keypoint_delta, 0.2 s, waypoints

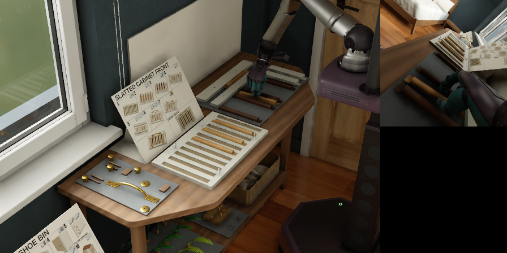R 302 1342 2303, -2 100 -3, -50 -4 -86, 19, tips 15 30 124, 24 63 125, 6 65 125, -10 40 66, -21 39 59. Base. Camera 1382, -1 55 83, 100 1 0

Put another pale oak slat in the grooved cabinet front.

R498510497502500503497499496t500498500i500502500m500502500r500500500l500500501 B500500500
